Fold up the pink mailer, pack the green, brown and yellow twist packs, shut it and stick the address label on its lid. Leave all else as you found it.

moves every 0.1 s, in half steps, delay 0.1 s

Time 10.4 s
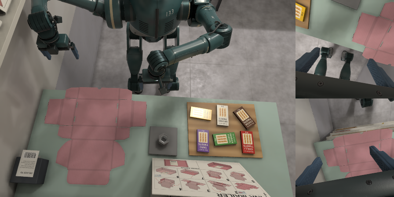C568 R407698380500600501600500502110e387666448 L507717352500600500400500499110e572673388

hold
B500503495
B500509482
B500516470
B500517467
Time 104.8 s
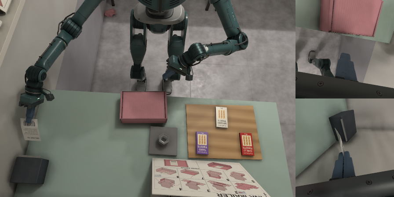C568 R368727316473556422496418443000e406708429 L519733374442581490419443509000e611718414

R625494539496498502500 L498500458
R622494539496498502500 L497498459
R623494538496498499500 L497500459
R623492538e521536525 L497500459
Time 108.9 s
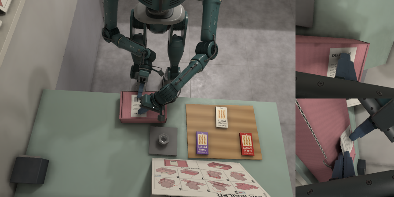C568 R488747352477536409500407463005e447745451 L488748334442581489418443510000e569709396

R503492508
R502496513
R499496521
R495498531
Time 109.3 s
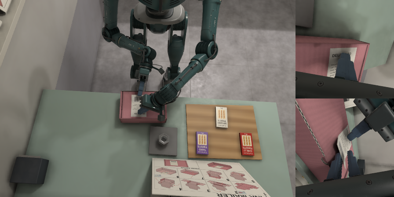C568 R489745354478536409500407463014e447745452 L488748334442581489419443510000e569709396

R471490528e468498520
R444484516501498499536e445492515 L499514501
R429474505504490498500e423482513 L499500507
R429466503507480496500e406470513 L499486516
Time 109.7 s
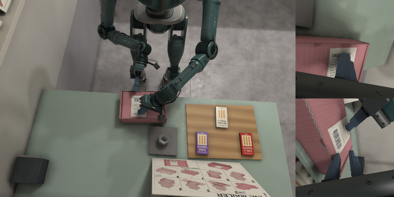C568 R481742360479537409500407462025e441745456 L488748334442581489419443510000e569709396

R431460504507474496500e393456512 L501488540
R432460505507472496500e387444515 L504498558
R432460505507472496500e389430517 L503518547
R434460504508472494500e389416520 L501526520
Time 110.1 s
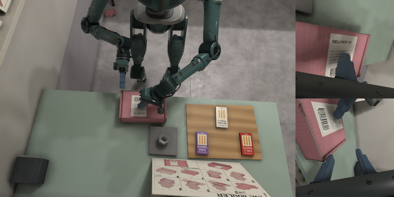C568 R466734360498542409505409458050e419736459 L488747342442581489418443509000e574713398

R432462505508472494500e390400524 L499520504
R438464505508476494500e402392526
R460478501504484496500 L499498507
L499484518
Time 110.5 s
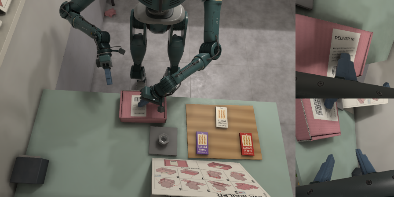C568 R453726361516547413509412454050e397716463 L488748343442581488419443509000e575715399

L500486538
L502496554
L502518542
L499526518e509510508
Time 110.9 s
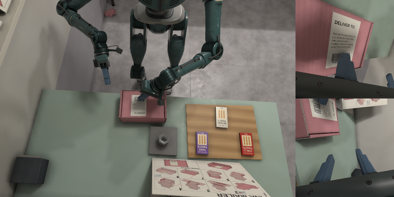C568 R452726361517547413509412454050e394712464 L488747352442581489418443509000e578717401

L500520503
hold
hold
hold
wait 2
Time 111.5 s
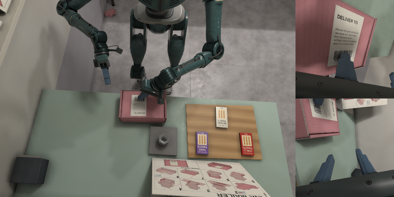C568 R453726361517547413509412454050e394712464 L488748353442580488419443509000e580718402

hold
L515472498503498500540
L537432493503496503540
L566418488499494510540
L590438488498490514539
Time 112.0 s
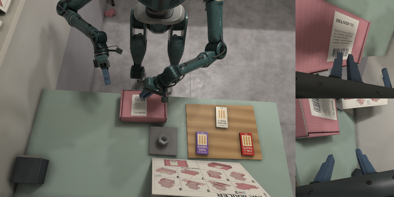C568 R452726361517547413509412454050e394713464 L493740352441580488420441507015e583717401

L604452488499488516500
L606452486499488516500
L606452486499490516500
L599454488499490516500
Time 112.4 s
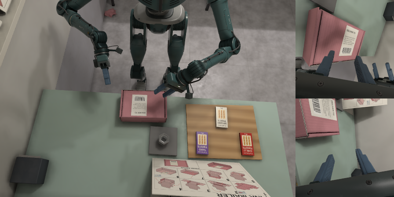C568 R453726361517547413509412454050e394712464 L515729350434572482426433501050e600717407

L562470492
L521490498500498503500
hold
hold
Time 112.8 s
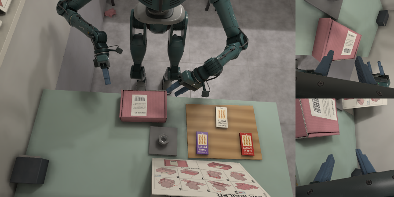C568 R452726361517547413509412454050e394712464 L525724349430568479430428499050e610715411

hold
hold
hold
hold
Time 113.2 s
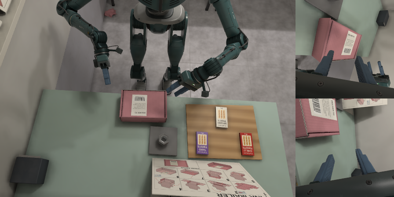C568 R452726361517547413509412454050e394712464 L525724348430568479430428499050e610716411

hold
hold
hold
hold
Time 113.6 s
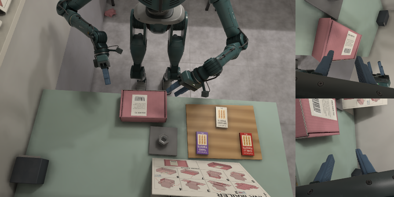C568 R453726361517547413509412454050e394712464 L525724348430568479430428499050e610716411

done
